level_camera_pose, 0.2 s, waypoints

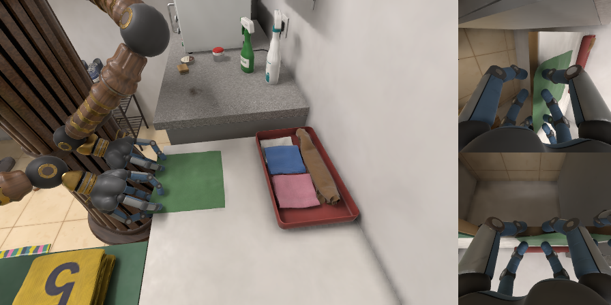R -272 596 342, 70 71 8, 42 -51 75, 51, tips 0 -35 179, 35 0 179, 0 35 179, -35 0 179. L -295 603 497, 78 62 7, 37 -56 74, 49, tips 0 35 179, 34 0 178, 0 -34 178, -35 0 179. Base. Camera 1419, -4 74 68, 100 5 0
R432649336570571508542449575051t500500500i500500500m500500500r500500500 L426651374578562507537444574049t500500500i500500500m500500500r500500500 B500500500

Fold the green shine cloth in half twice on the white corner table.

R432649336570571508542449575050i500501500 L426650374578562507537444574049r501500499
